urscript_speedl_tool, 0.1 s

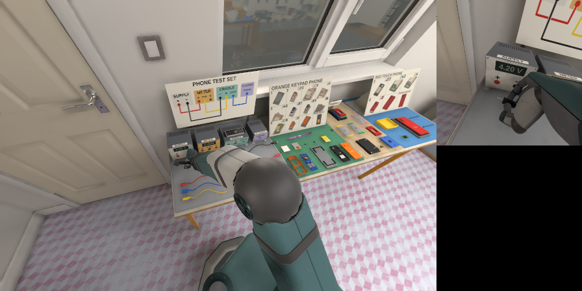R -169 661 395, -45 89 -5, -2 5 100, 1, tips 18 34 106, 19 57 108, 6 44 66. Base. Head 46 52. Camera 696, 0 79 61, 100 0 0

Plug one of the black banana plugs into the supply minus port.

speedl(in_tool([-0.002, -0.018, -0.033, 0.19, 0.41, 0.98]), a=5)
rq_move(255)
set_thumb([0.000, 0.000, 0.000])
set_index([0.000, 0.000, 0.000])
set_middle([0.000, 0.000, 0.000])
set_base([0.000, 0.000, 0.00])
set_head([0.00, 0.00])
